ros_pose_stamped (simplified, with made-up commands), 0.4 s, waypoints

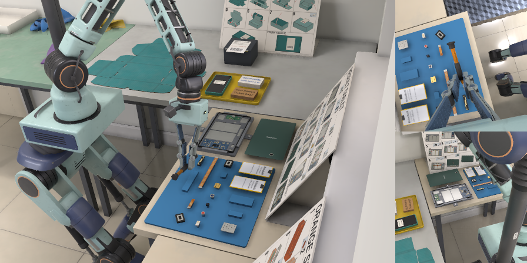R 433 -64 848, 1 -30 -96, -100 -2 0, 12. Base. Camera 889 -959 1642, -35 75 -57, 93 37 -8
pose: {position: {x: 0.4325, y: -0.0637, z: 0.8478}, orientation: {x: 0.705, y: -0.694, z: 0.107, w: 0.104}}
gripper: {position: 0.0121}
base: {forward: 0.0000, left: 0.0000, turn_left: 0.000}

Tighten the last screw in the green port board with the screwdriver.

pose: {position: {x: 0.4538, y: 0.0188, z: 0.8380}, orientation: {x: 0.686, y: -0.679, z: 0.187, w: 0.182}}
gripper: {position: 0.0098}
